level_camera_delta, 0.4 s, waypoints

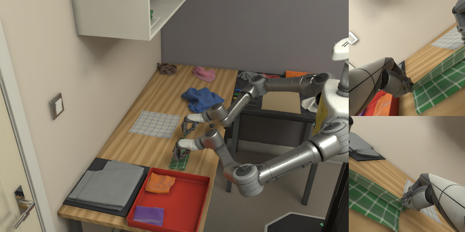R 67 1126 1637, -33 94 8, -91 -34 23, 0, tips 18 47 135, 25 56 136, 7 55 136, -11 51 131. L 24 1126 1420, -33 94 8, 91 34 -23, 0, tips 17 -43 135, 26 -52 135, 9 -54 137, -11 -51 132. Base. Camera 1195, 0 53 85, 100 0 0

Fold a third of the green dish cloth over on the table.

R503502499500500502501t503529486i495480491m499491495 L503502498500500502500t504469486i494516493m497512494r500500500 B500500500
